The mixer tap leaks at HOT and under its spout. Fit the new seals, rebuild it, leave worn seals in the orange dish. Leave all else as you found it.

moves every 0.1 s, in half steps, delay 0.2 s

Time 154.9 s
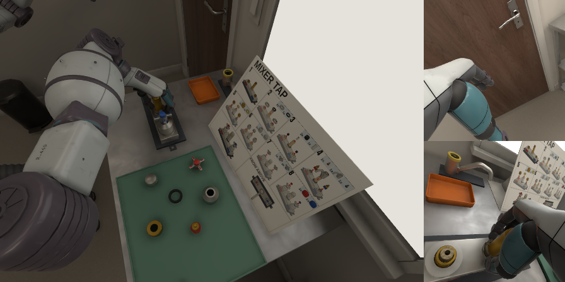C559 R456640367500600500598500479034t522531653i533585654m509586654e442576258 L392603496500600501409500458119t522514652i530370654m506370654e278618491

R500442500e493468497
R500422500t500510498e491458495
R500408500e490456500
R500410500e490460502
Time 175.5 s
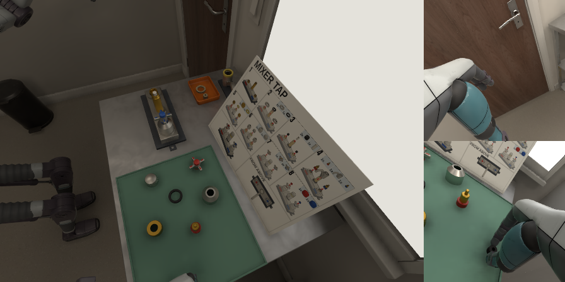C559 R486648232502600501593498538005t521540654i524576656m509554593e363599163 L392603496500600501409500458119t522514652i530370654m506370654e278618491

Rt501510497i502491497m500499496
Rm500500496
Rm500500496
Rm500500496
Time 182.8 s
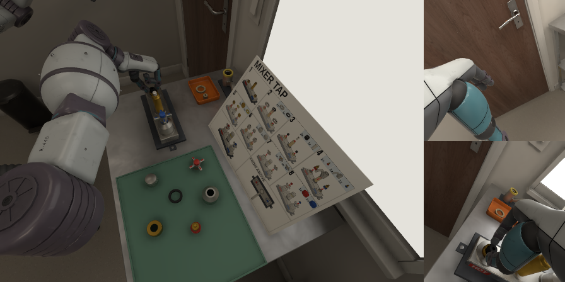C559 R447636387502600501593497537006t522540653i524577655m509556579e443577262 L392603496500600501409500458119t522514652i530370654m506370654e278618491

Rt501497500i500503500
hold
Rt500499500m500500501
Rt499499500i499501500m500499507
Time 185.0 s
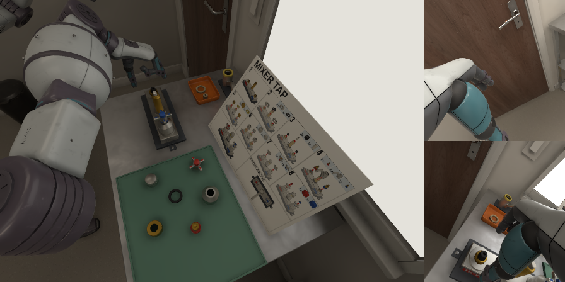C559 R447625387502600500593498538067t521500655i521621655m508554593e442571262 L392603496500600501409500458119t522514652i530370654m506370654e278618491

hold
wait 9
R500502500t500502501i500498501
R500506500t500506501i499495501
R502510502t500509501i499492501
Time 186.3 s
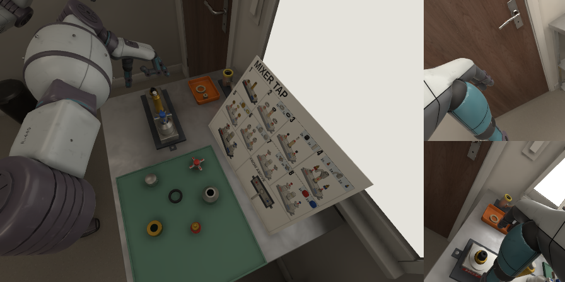C559 R447625387502600500593498538085t522486652i522629653m508554593e442571262 L392603496500600501409500458119t522514652i530370654m506370654e278618491

R502510502t500511501i500492500
R502510502t500511501i500494499
R500510500i500494499
R500512500i500493499
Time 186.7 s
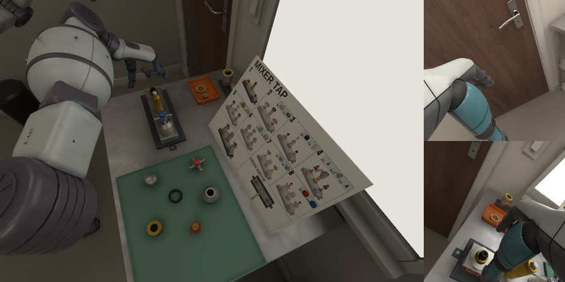C559 R447626387502600500593498537072t522494653i521618656m508554593e442572263 L392603496500600501409500458119t522514652i530370654m506370654e278618491

R500510500t500501498i500491500
R500510502502500500500t500505499i500490500
R500510502t500508500i500490500
R502512500t500510500i500489500
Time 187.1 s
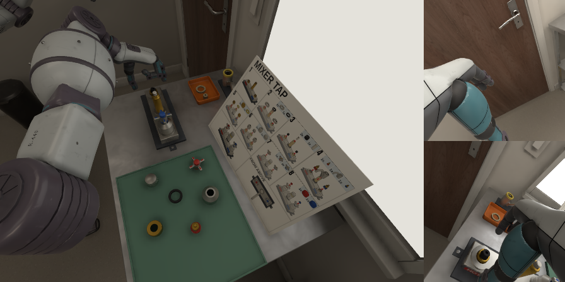C559 R447629387502600500593498538058t522502654i522608655m508554593e442573263 L392603496500600501409500458119t522514652i530370654m506370654e278618491

R502512500t499511500i500489500
R500512500t500510500i501489500
R500510502t500510500i501489500
R500510502t500510500i500495500
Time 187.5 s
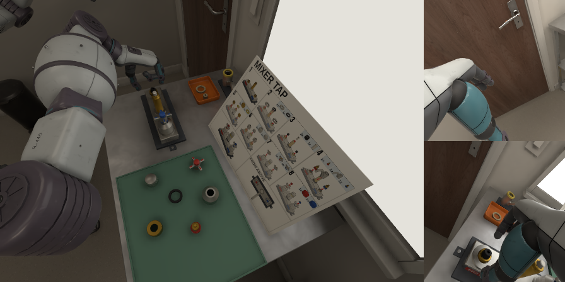C559 R447631388502600501593497538041t522513653i522595655m508554593e442575262 L392603496500600501409500458119t522514652i530370654m506370654e278618491

R502510500t500510500i500495500
R500510500t500510500
R500508500t500501499i501494499m500500499e500496498
R500508500t500500499i500499500m500501500
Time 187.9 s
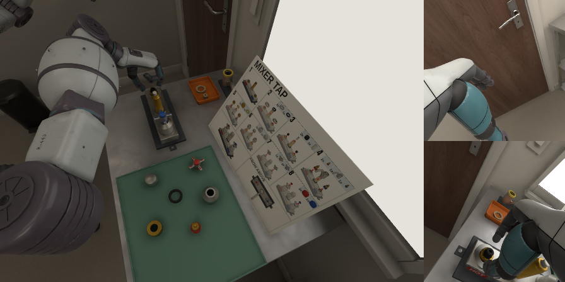C559 R448633388502600501593497538022t521527654i523585655m508554593e443576263 L392603496500600501409500458119t522514652i530370654m506370654e278618491

R500506500t500502500
R500508500t500502500i500499500
R500506500t500505500i500495499m500500498
R500506500t500501500i500501500m500499500
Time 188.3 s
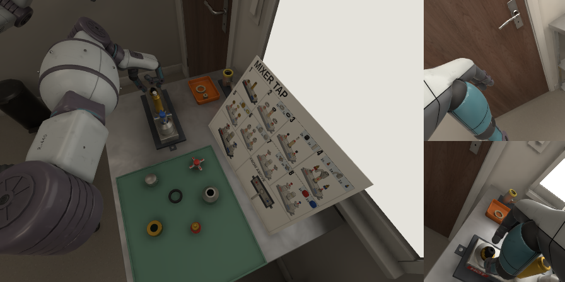C559 R447635388502600501593497538018t522530653i523583655m508555593e443576263 L392603496500600501409500458119t522514652i530370654m506370654e278618491

R500506500t500501500
R500506500
R500506500m500500501
hold
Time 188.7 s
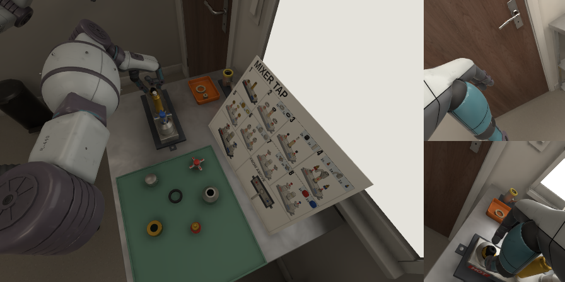C559 R447636388502600501593497538015t522532653i523582655m508554592e443577263 L392603496500600501409500458119t522514652i530370654m506370654e278618491

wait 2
Rt500501500i500499500
Rt499504500i500495500
hold
Rt500504500i501495500
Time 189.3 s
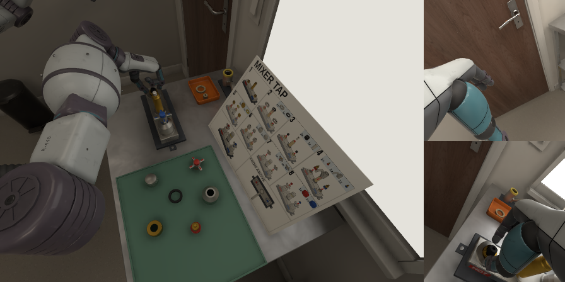C559 R447637388502600501593497538016t522532653i523583655m508554593e443577263 L392603496500600501409500458119t522514652i530370654m506370654e278618491

Rt500504500i500495500
Ri500495500
Rt500503500i500499500
Rt500504500
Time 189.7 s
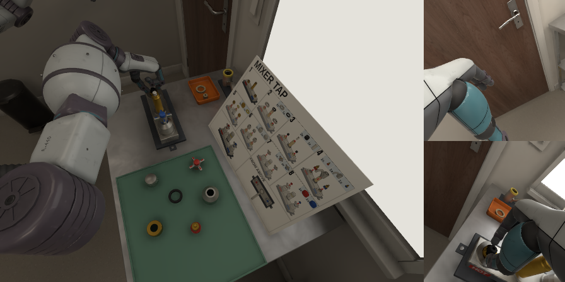C559 R447637388502600501593497538007t521538653i523577655m508554593e443577263 L392603496500600501409500458119t522514652i530370654m506370654e278618491

Rt501500500i500497499
Rt500503499i501493498m500500498
Rt501505498i502490497m500499496
Ri501492498
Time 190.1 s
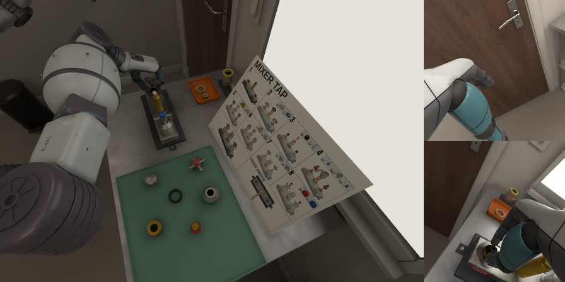C559 R447637388502600501593497538005t521539653i524576655m508554593e443577263 L392603496500600501409500458119t522514652i530370654m506370654e278618491

Rm500500496
Rm500500496
Rt500506499m500500496
Rm500500496
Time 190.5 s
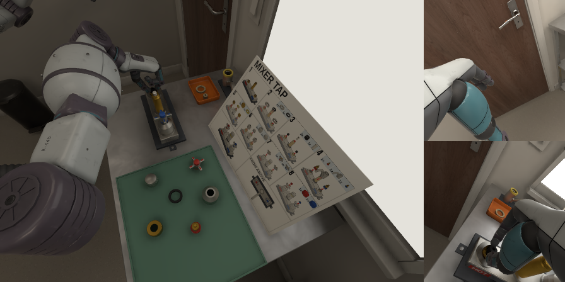C559 R448637388502600501593497537004t522540653i524574655m509553589e443577263 L392603496500600501409500458119t522514652i530370654m506370654e278618491

R500500500
R502500500m500500496
R504498501
Rm500500497
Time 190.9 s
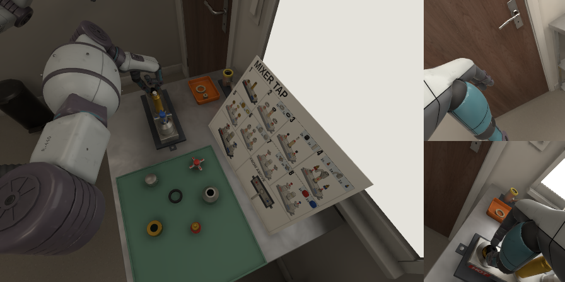C559 R448637388502600501593497538004t521540653i524575655m509554584e443577263 L392603496500600501409500458119t522514652i530370654m506370654e278618491

R504500501t501506498m500501498
R502502500
Rm500502498
R500502500
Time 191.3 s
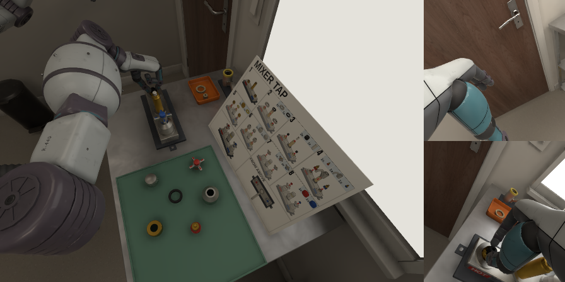C559 R448636388502600501593497538004t521540653i524574655m509554580e443577263 L392603496500600501409500458119t522514652i530370654m506370654e278618491

hold
hold
hold
R502500500
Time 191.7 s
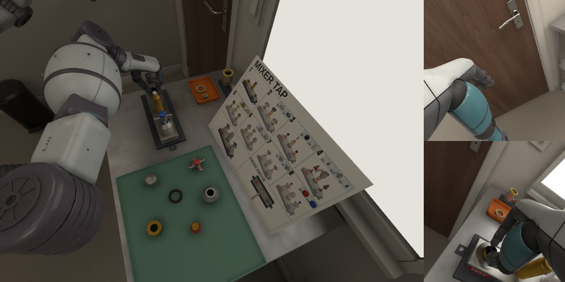C559 R448637388502600501593497538005t521539653i524574655m509556579e443577263 L392603496500600501409500458119t522514652i530370654m506370654e278618491

R504500499
hold
hold
hold
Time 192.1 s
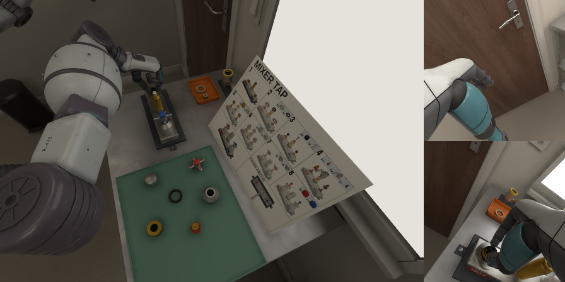C559 R448637388502600501593497538005t521539653i524573655m509556578e443577263 L392603496500600501409500458119t522514652i530370654m506370654e278618491

Rt500503499i500498499
Rt500501500i500501500
Rt500499500
Ri500501500
Rt500499500i500501500
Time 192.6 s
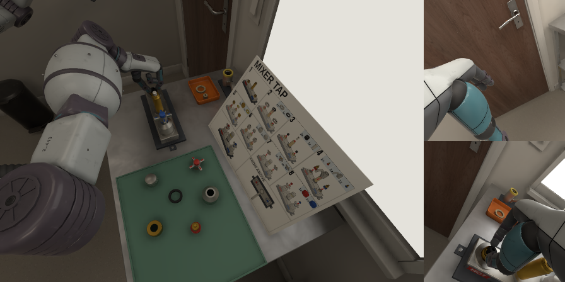C559 R449637388502600501593497538007t521538653i524574654m509556578e443577263 L392603496500600501409500458119t522514652i530370654m506370654e278618491

Ri500502500
Rt500497500i499504500
Rt500496500
hold
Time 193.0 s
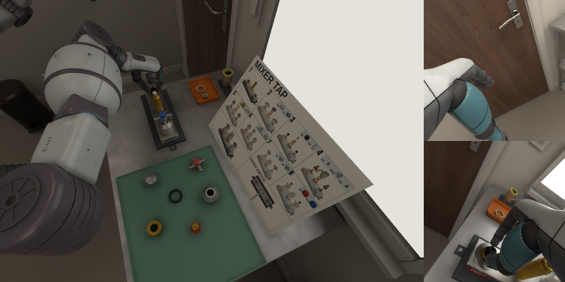C559 R449637388502600501593497537009t521536653i524576654m509556578e443577263 L392603496500600501409500458119t522514652i530370654m506370654e278618491

Rt500499500i500502500m500500502
Rt500501500i500503500
Rt500502500m500500506
Rm500498510
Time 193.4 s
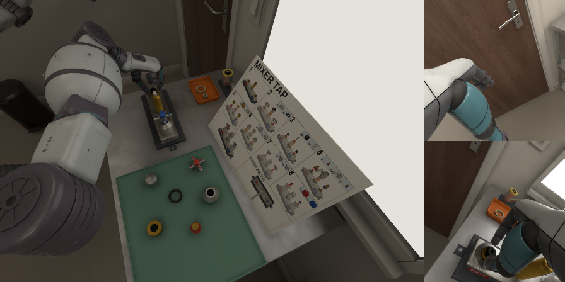C559 R449637388502600501593497537014t521533653i523579654m509556579e443578263 L392603496500600501409500458119t522514652i530370654m506370654e278618491

Rt500501500
Rm500499506
R500498500
R500490500
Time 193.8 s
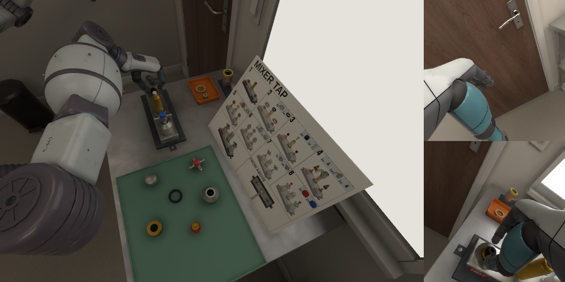C559 R449637388502600501593497538013t521534653i523582655m509554589e443578263 L392603496500600501409500458119t522514652i530370654m506370654e278618491

R500482502
R505478503m500500501
R509480507m500500502
R515488508
